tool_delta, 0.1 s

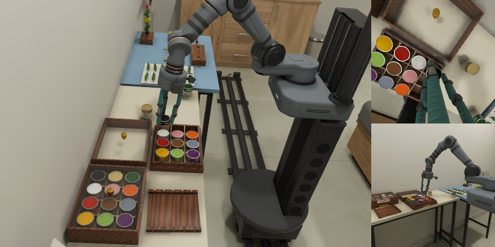R -28 715 986, -13 99 -8, -96 -10 25, 44. Base. Camera 802, 4 60 80, 100 -7 0

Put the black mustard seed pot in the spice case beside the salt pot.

R497497522500500500495 B500500500
